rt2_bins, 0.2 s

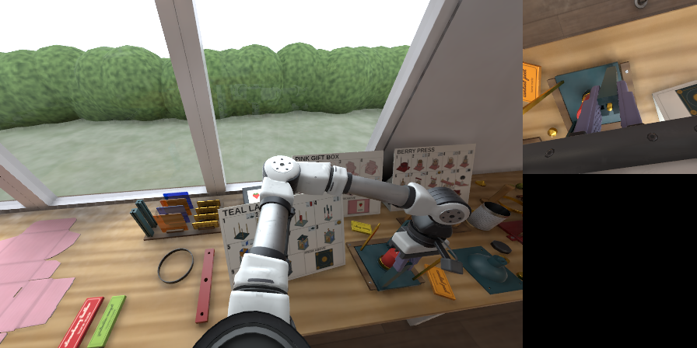R 427 -439 158, -15 0 -99, 0 100 0, 20. Base. Head -7 39. Camera 255 -10 674, 77 -9 -63, -12 -99 0

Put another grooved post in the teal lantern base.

0 128 128 124 128 128 128 255 128 128 128 128 128
